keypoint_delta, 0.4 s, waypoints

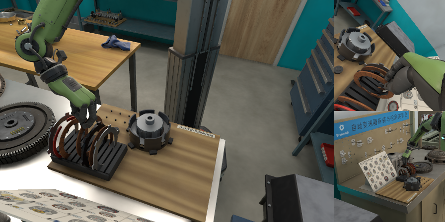R -206 440 431, -4 98 -19, 95 -2 -30, 0, tips 15 42 124, 23 54 126, 5 55 124, -10 41 59. Base. Camera 617, 5 66 75, 100 -7 0

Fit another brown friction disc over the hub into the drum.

R499438467515504555515504555t502517492i498488495m500491495r500502498 B500500500
